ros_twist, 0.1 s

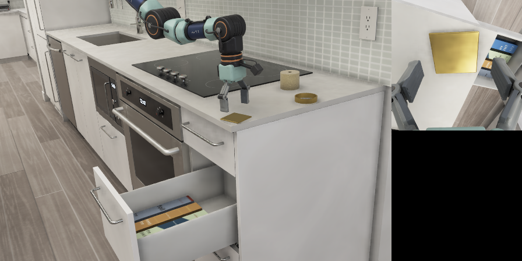R 560 253 956, 4 2 -100, 47 -88 0, 87. Base. Camera 1676 -208 1347, -90 27 -36, 31 95 -7

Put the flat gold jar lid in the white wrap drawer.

twist: {linear: {x: -0.002, y: 0.014, z: -0.070}, angular: {x: 0.00, y: 0.00, z: 0.00}}
gripper: {position: 0.087}
cmd_vel: {linear: {x: 0.000, y: 0.000}, angular: {z: 0.00}}
